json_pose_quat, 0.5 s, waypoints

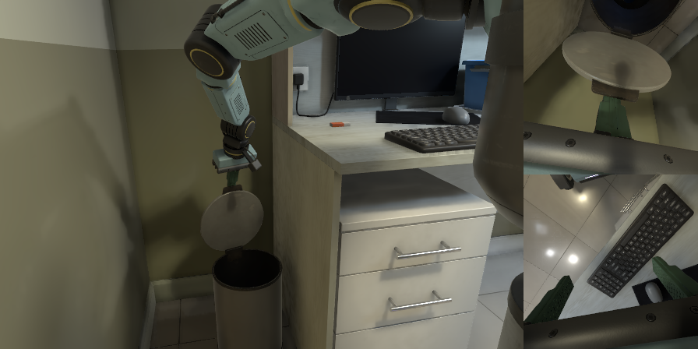R 456 4 970, 0 0 -100, 0 100 0, 110. L 417 691 517, 26 31 -91, -81 58 -3, 0. Camera -392 173 871, 84 43 -32, 45 -89 -2
{"right": {"position": [0.456, 0.004, 0.970], "rotation": [0.000, 0.000, 1.000, 0.000], "gripper": 0.110}, "left": {"position": [0.417, 0.691, 0.517], "rotation": [0.190, -0.449, 0.870, 0.081], "gripper": 0.000}}

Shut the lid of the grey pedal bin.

{"left": {"position": [0.376, 0.633, 0.497], "rotation": [0.188, -0.450, 0.870, 0.077]}}
